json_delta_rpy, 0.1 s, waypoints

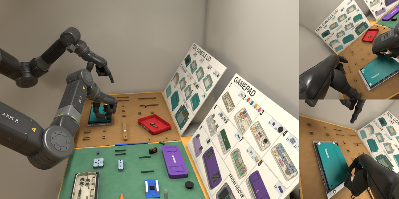R 464 91 23, 0 0 -100, 92 39 0, 0, tips 18 35 105, 19 54 109, 7 45 63, -10 43 56, -22 42 51. L 478 248 130, 0 0 -100, -96 29 0, 72, tips 15 12 123, 16 -106 123, 7 -43 75, -10 -41 66, -21 -38 59. Base. Camera 279 -889 538, 33 85 -41, 93 -36 -1

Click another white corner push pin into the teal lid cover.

{"right": {"position": {"x": -0.2, "y": 0.1, "z": 3.8}, "rotation": {"roll": -0.4, "pitch": -0.1, "yaw": -0.3}, "thumb": {"thumb_x": -0.4, "thumb_y": 4.4, "thumb_z": -1.8}, "index": {"index_x": 1.3, "index_y": -4.8, "index_z": -3.2}, "middle": {"middle_x": 0.0, "middle_y": 0.0, "middle_z": -0.1}, "ring": {"ring_x": -0.2, "ring_y": 0.3, "ring_z": -0.2}, "little": {"little_x": 0.6, "little_y": -0.6, "little_z": 0.1}}, "left": {"position": {"x": -0.6, "y": 0.0, "z": 0.3}, "rotation": {"roll": -0.1, "pitch": 0.0, "yaw": -0.2}, "thumb": {"thumb_x": 0.0, "thumb_y": 0.1, "thumb_z": 0.3}, "index": {"index_x": 0.2, "index_y": -0.6, "index_z": -0.3}, "middle": {"middle_x": 0.0, "middle_y": 0.0, "middle_z": 0.1}, "ring": {"ring_x": -0.1, "ring_y": 0.1, "ring_z": -0.9}, "little": {"little_x": 0.4, "little_y": 0.2, "little_z": -1.5}}, "base": {"forward": 0.0, "left": -0.1, "turn_left": 0.0}}
